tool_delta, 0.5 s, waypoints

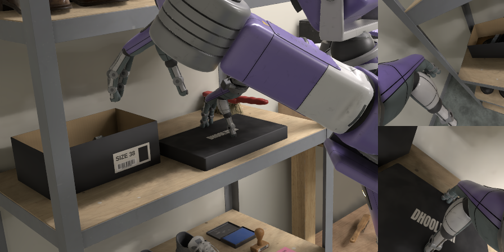R 49 490 1464, -2 100 2, -65 -3 76, 96, tips 15 -12 123, 21 106 124, 4 107 125, -13 107 122. L -86 246 968, 0 100 0, 100 0 -7, 96, tips 15 12 123, 21 -106 124, 4 -106 125, -13 -107 122. Camera 537, -2 31 95, 100 7 0

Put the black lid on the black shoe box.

R499445496501500500500t501499500i500500500m500499500r500500500 L500500500
